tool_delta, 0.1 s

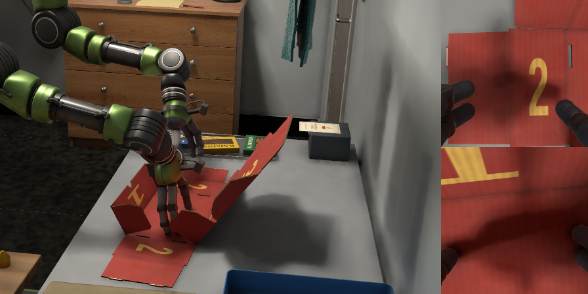R -66 687 1247, 24 97 -7, -22 -2 -98, 105, tips 0 -61 145, 12 60 147, -12 62 145. L -54 642 1470, 31 94 -11, -30 -1 -95, 73, tips 0 47 145, 12 -44 147, -12 -44 147. Camera 1486, 1 38 92, 100 -3 0

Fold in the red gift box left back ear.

R494501515500499500498t500500501i500500500m500498502 L539456522495512491499t500499500i500500500m500499500
